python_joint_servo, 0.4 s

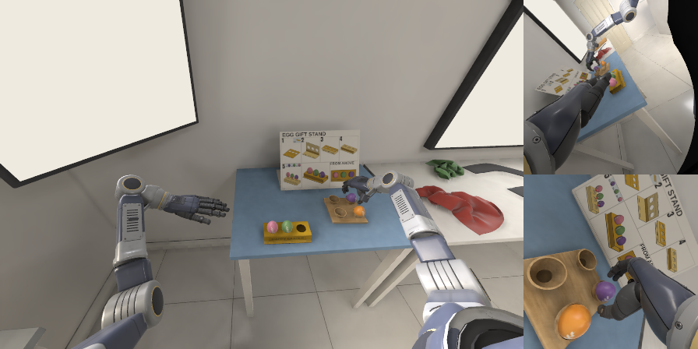R joints 56 62 -51 47 64 -55 -52, 638 -517 879, 18 -21 -96, 93 35 10, 60, tips 15 9 124, 23 84 125, 6 84 125, -10 40 66, -22 39 60. L joints 9 49 6 64 55 -115 -80, 534 137 936, -1 -30 -95, 4 95 -30, 30, tips 56 -104 75, 27 -144 97, 4 -153 102, -17 -144 98, -40 -121 88. Torso joints 561. Camera 121 -15 1437, 79 -12 -60, -15 -99 0
right.servo_j([0.971, 1.084, -0.884, 0.824, 1.123, -0.953, -0.901])
right.gripper.move(0.060)
right.move_thumb(0.015, 0.009, 0.124)
right.move_index(0.023, 0.084, 0.125)
right.move_middle(0.006, 0.084, 0.125)
right.move_ring(-0.010, 0.040, 0.066)
right.move_little(-0.022, 0.039, 0.060)
left.servo_j([0.152, 0.853, 0.096, 1.109, 0.967, -2.013, -1.398])
left.gripper.move(0.030)
left.move_thumb(0.056, -0.104, 0.075)
left.move_index(0.027, -0.144, 0.097)
left.move_middle(0.004, -0.153, 0.102)
left.move_ring(-0.017, -0.144, 0.098)
left.move_little(-0.040, -0.121, 0.088)
torso.move(0.561)

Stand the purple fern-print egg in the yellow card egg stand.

right.servo_j([0.971, 1.075, -0.883, 0.821, 1.121, -0.944, -0.909])
right.gripper.move(0.052)
right.move_thumb(0.015, 0.014, 0.124)
right.move_index(0.023, 0.080, 0.125)
right.move_middle(0.006, 0.080, 0.125)
right.move_little(-0.021, 0.039, 0.060)
left.move_middle(0.004, -0.154, 0.102)
left.move_little(-0.040, -0.123, 0.085)
